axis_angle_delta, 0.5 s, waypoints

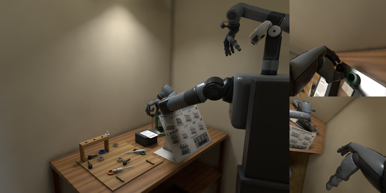R 385 117 641, -6 -39 -92, 89 39 -23, 96, tips 17 -13 122, 29 106 123, 6 107 125, -18 107 121. L 484 648 167, -1 1 -100, 17 -98 -1, 32, tips 17 -22 123, 26 -72 124, 6 -71 125, -13 -40 67. Base. Camera -967 268 653, 93 29 -23, 29 -96 -1

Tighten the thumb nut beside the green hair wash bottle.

right position: 0.2 0.0 -0.1; thumb: 0.0 0.0 0.0; index: 0.0 0.0 0.0; middle: 0.0 0.0 0.0; ring: 0.0 0.0 0.0
left position: 0.1 0.0 -0.1; rotation: -0.02 -0.71 -0.70 0.1; gripper: 2.3; thumb: 0.0 -0.4 0.0; index: 0.0 0.5 0.0; middle: 0.0 0.6 -0.1; ring: 0.0 0.0 0.0
base: 0.0 0.0 0.0
